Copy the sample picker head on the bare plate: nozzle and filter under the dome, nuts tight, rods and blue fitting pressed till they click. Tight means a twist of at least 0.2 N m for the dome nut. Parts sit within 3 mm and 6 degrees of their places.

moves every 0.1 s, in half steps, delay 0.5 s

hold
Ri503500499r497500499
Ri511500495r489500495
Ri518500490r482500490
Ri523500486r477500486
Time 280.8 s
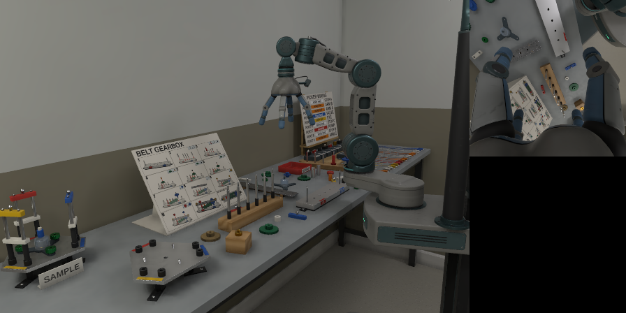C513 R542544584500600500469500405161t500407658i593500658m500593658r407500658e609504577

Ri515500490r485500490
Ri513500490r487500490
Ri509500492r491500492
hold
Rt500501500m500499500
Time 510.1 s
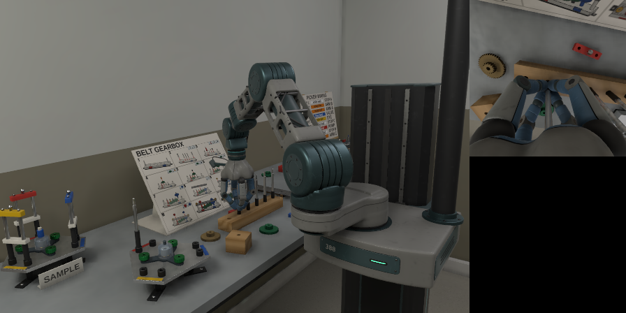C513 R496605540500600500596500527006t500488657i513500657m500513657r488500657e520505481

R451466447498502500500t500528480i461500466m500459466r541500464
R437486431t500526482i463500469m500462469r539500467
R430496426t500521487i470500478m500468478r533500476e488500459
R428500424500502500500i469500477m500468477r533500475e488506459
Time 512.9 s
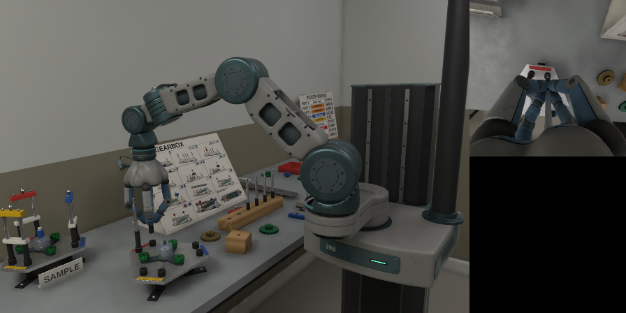C513 R437591475500600500598500521006t500488656i513500656m500513657r488500657e501504449

R500510502
hold
Rt500521487i468500476m500468477r534500474
Rt500523485i465500472m500464473r537500470
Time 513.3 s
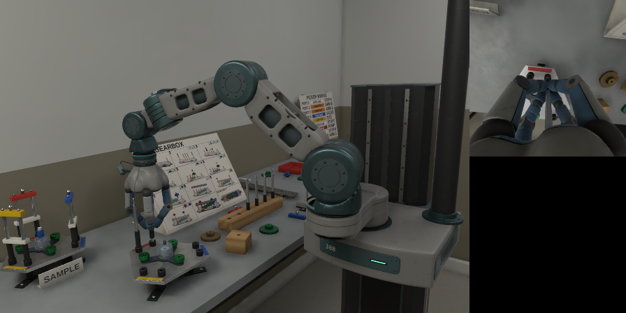C513 R438595475500600500598500521006t500488656i513500656m500513657r488500657e501506449

Rt500526482i462500468m500461469r540500466
Rt500527481i460500466m500460467r542500464
R498508500
R498514500
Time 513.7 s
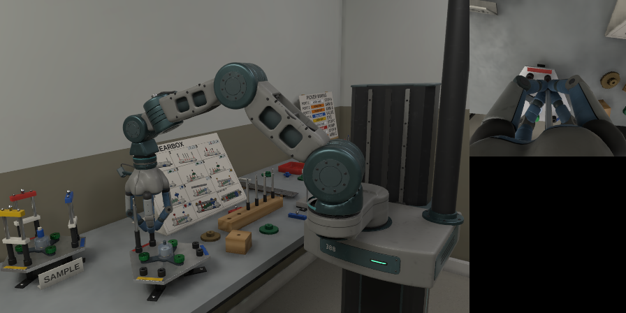C513 R438596475500600500598500521006t500488656i513500656m500513657r488500657e500507449

R500520500
R500524500
Rt500528480i461500467m500459466r541500465
hold
R500514500
R500504502
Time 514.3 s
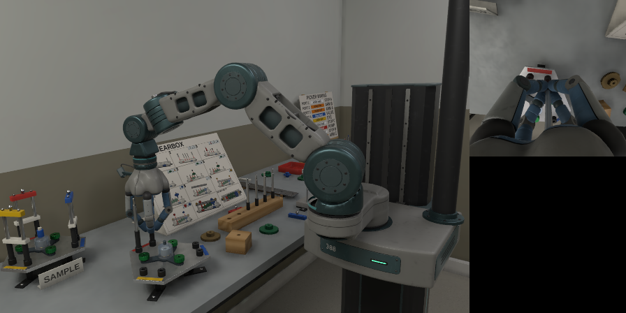C513 R437596475499600500598501521006t500488656i513500656m500513657r488500657e500507449

R500498502
R500494502
R500492500
hold
hold
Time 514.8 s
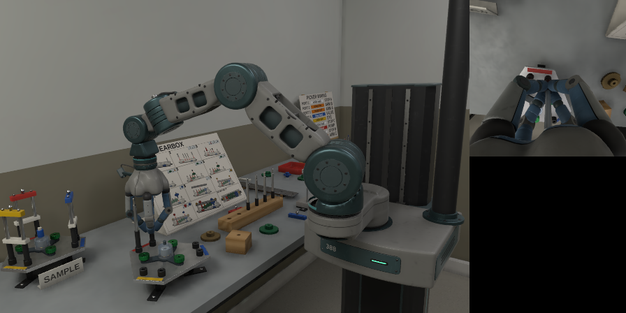C513 R437596475500600500598500521006t500488656i513500656m500513657r488500657e500507449

R500496502t500515491i478500486m500477485r523500485
R500498502t500499500i499500500m500499500r501500500
Rt500498500i502500500m500502500r498500500
R500496500t500496500i504500500m500504500r496500500
R500490500t500492500i509500500m500508500r491500499
R500478500t500491500i509500500m500509500r490500499
R500452500i506500500m500506500r493500499
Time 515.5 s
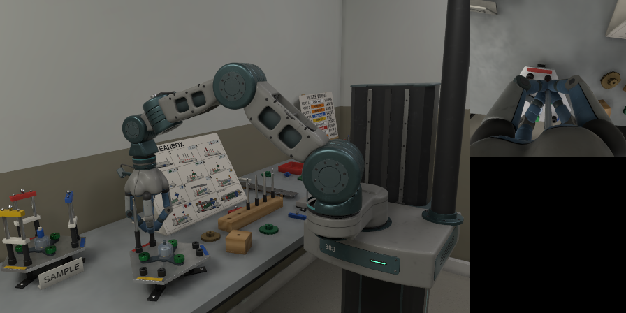C513 R437596475500600500598500521007t500488656i513500656m500513657r487500657e500507449

R502428500i502500500r497500500
R502406500
R502400502
R512414514
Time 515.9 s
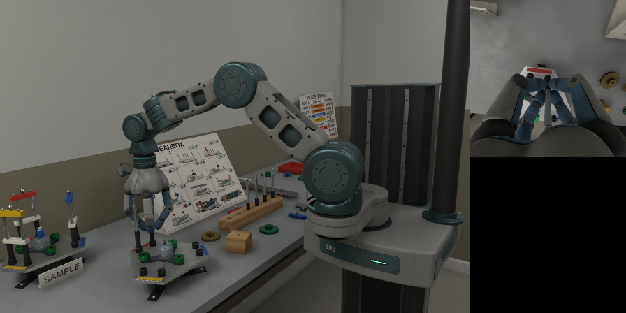C513 R437594475500600500598500520019t500481657i519500657m500519657r481500657e501506449

R527436530
R544466552498498498500
R559494568
R569510578500498498500
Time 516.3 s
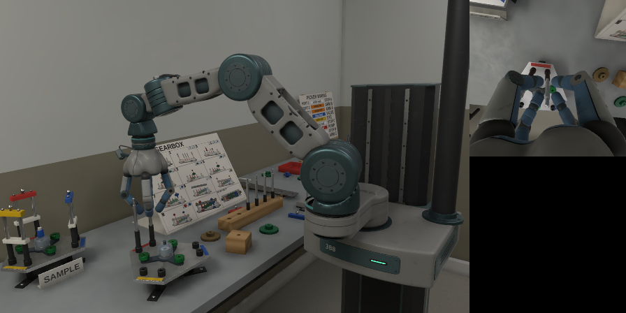C513 R438578475499600500598501521028t500476657i523500657m500523657r476500657e504500448

R573512580500498500500
R573512580500498500500
R573514582
R573514582502498498500e522502527
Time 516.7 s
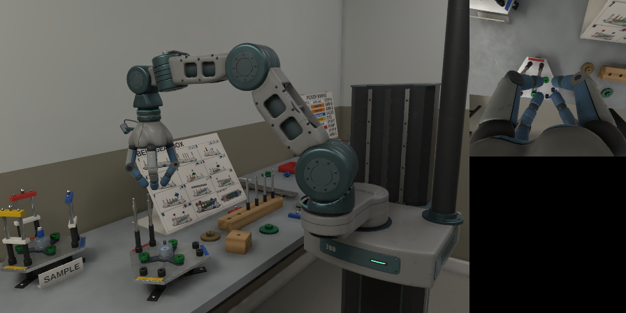C513 R444567483500600500598500521028t500476657i523500657m500523657r476500657e510496451

R573514582e518506528
R571514580500498500500
R571514582500498500500
R573514582
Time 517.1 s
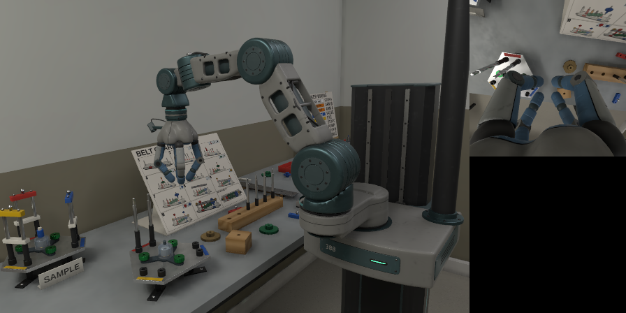C513 R460569501499600499597501523028t500476657i523500657m500523657r476500657e516494456

R573514580502498500500
R571514580502496500500
R571514580
R569514578
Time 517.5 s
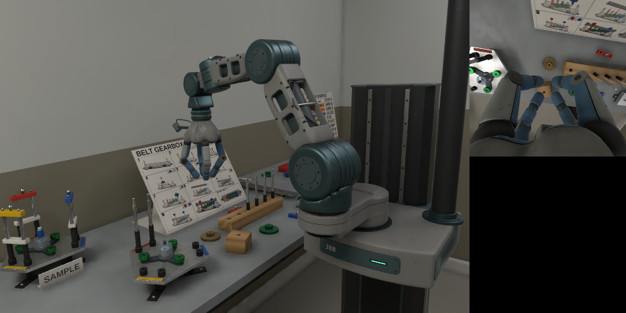C513 R475572518500600499597501524028t500476657i523500657m500523657r476500657e519495464

R564512573500498500500
R549510555
R532506536
R517502516
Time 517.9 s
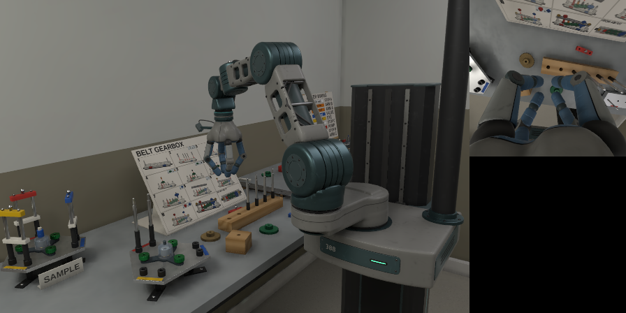C513 R490575535500600500596500526028t500476657i523500657m500523657r476500657e522496473

hold
hold
hold
R500514498
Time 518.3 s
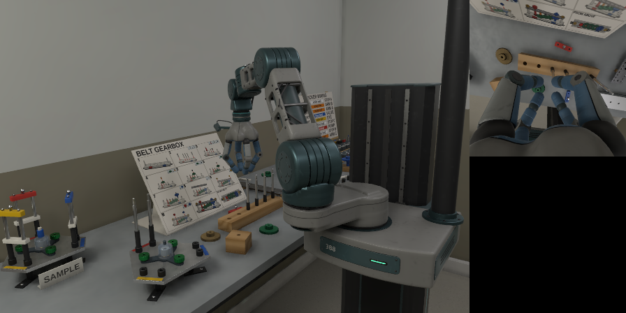C513 R502578549500600499596501527028t500476657i523500657m500523657r476500657e523498482

R502534498e502514502
R502562498
R502584498
R500594500
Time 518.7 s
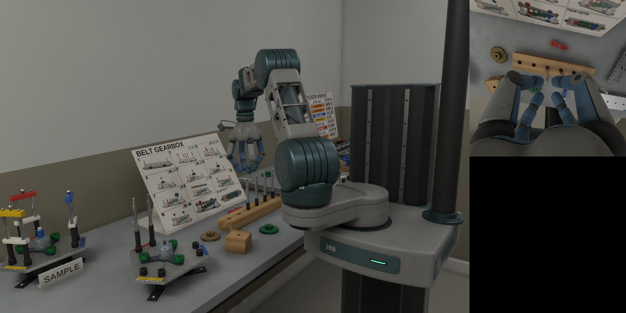C513 R504578550500600500596500527028t500476657i523500657m500523657r476500657e523498482

R500592500
R500576498502500500500
R500558498
R500536500
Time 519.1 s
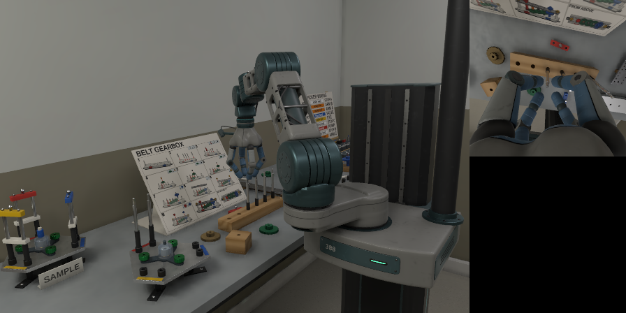C513 R504587550500600500596500527028t500476657i523500657m500523657r476500657e523502484

R502520500
hold
R500502500
hold
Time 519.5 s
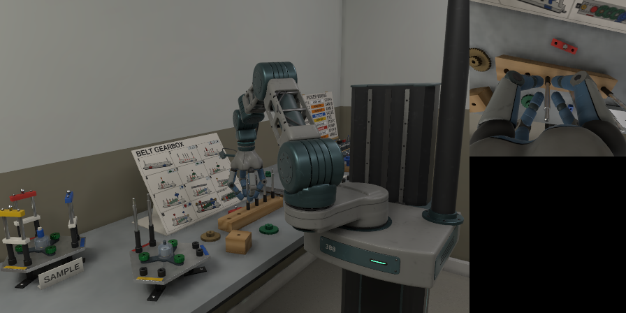C513 R504605550500600500596500527028t500476657i523500657m500523657r476500657e522507489

hold
Rt500503500i496500500m500496500r505500500
hold
Rt500503500m500496500
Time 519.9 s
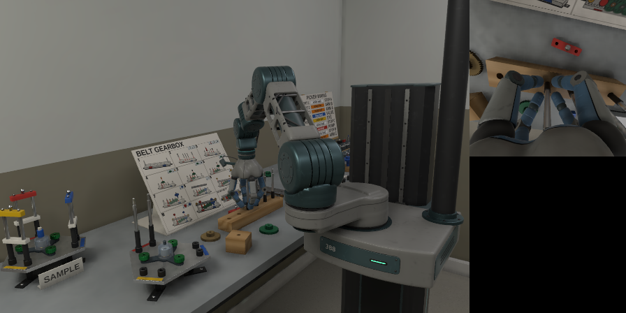C513 R504609550500600500596500527028t500476657i523500657m500523657r476500657e522508490

Rt500503500i496500500m500496500r505500500
Rt500503500i496500500m500496500r505500500
Rt500503500i496500500m500496500r505500500
Rt500503500i496500500m500496500r505500500
Rt500503500i496500500m500496500r505500500
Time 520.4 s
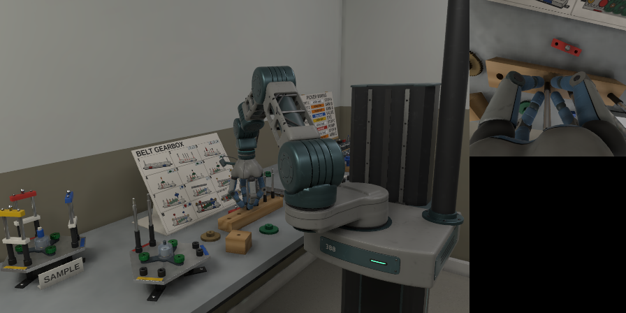C513 R504609550500600500596500527023t500479657i520500657m500520657r480500657e522508490

Rt500504501i496500500m500496500r501500500
Ri501500500m500498500r500500499
Rt500500501i499500499r503500499
Rt500510494i482500490m500482490r520500489
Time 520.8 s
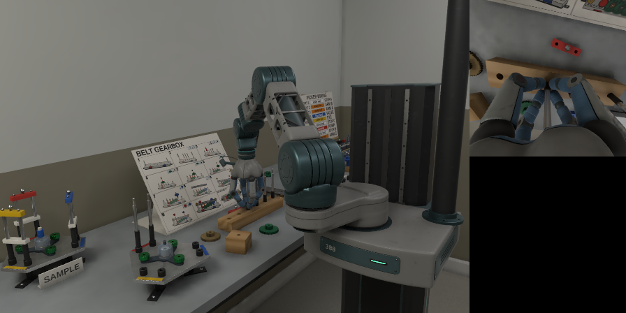C513 R504609550500600500596500527015t500482657i516500657m500516657r485500657e522508490

Rt500521486i466500477m500467477r535500477
Rt500528479i457500465m500458464r543500464
hold
Rt500526481
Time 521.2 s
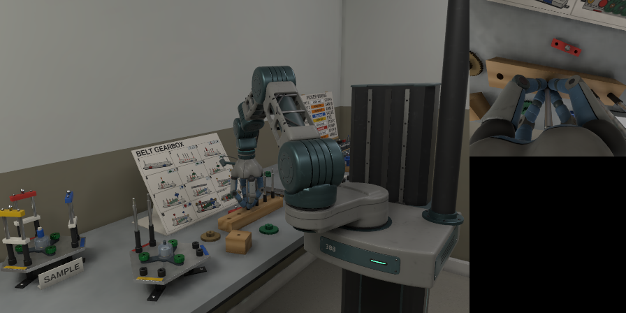C513 R504609550500600500596500527010t500485658i515500658m500514658r485500658e522508490

R500498500i459500466
R500490500
R500482500
R500468500
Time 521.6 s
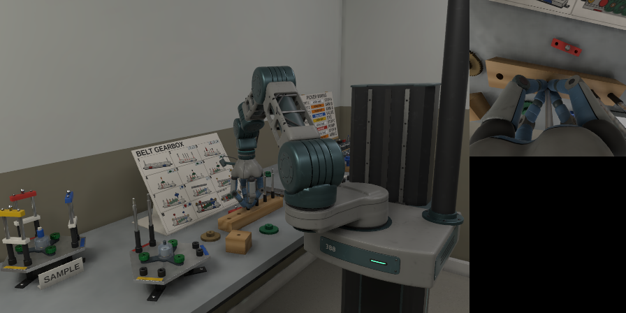C513 R504609550500600500596500527006t500487656i513500657m500512657r488500657e522508490

R500452500
R498432500
R497420496
R491420483500498500500e505476469
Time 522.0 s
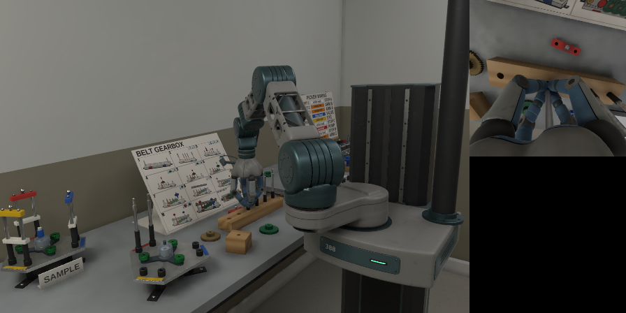C513 R504607550500600500596500527006t500487656i513500657m500512657r488500657e522507489

R484432464498496498500e504480459
R470456438498492498500
R459478419500490500500
R453490406500490500500
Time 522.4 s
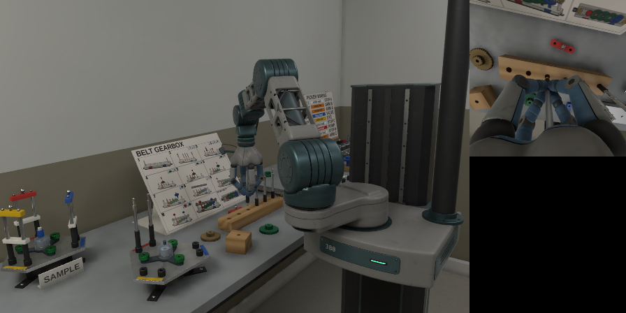C513 R504594550500600501596500527006t500487656i513500657m500512657r488500657e523502485

R453494402500490500500
R450498400498488500500
R448498401498488500500
R449496403498488500500
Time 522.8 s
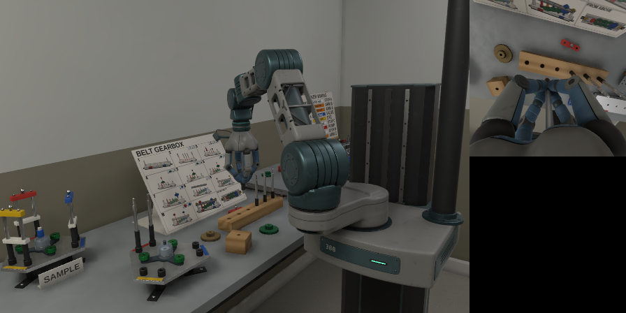C513 R498584538500600501595500532006t500487656i513500657m500512657r488500657e524497474

R449496403500490498500
R447498405500490498500
R443498404498488500500
R443498406498488500500
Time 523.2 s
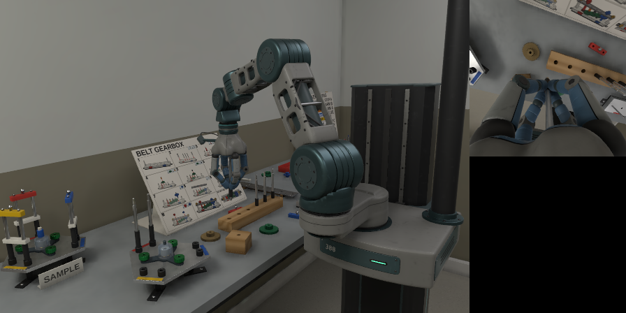C513 R488583517500600501592500540006t500487656i513500657m500512657r488500657e525493460

R443498406498488500500
R443496406500488500500
R443498406500488500500
R443498406498488502500e487512468
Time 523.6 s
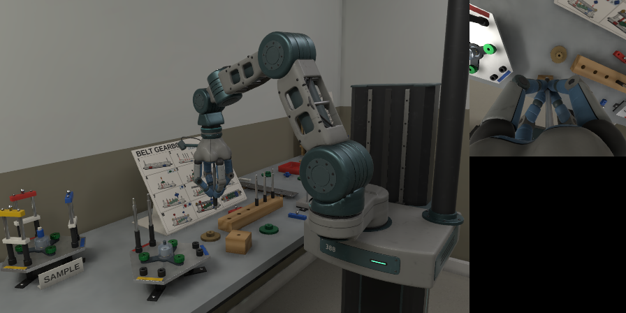C513 R476582496500600501588499547006t500487656i513500657m500512657r488500657e525492450

R443498406498488502500
R445498405500488500500
R441502408500490500500
R440508410498490500500
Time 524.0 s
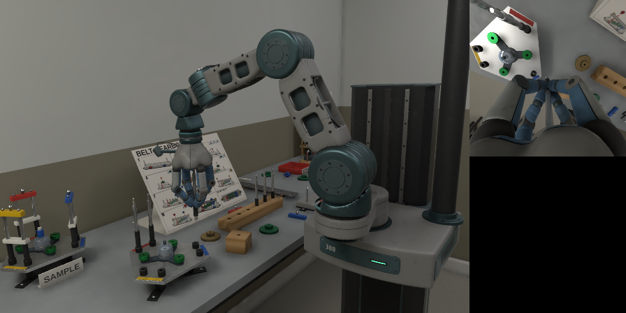C513 R464582476501600501584499555006t500487656i513500657m500512657r488500657e523492442

R442514414498488502500
R451526429500490502500
R461534445500494502500
R477534469498496500500
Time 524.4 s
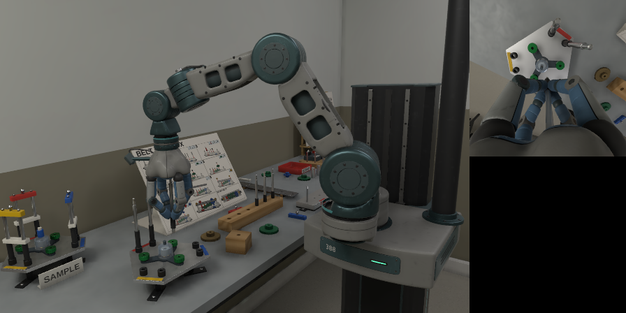C513 R452582456501600501579499561006t500487656i513500657m500512657r488500657e518495436

R490528489
R498516498
hold
R502500500500500502500
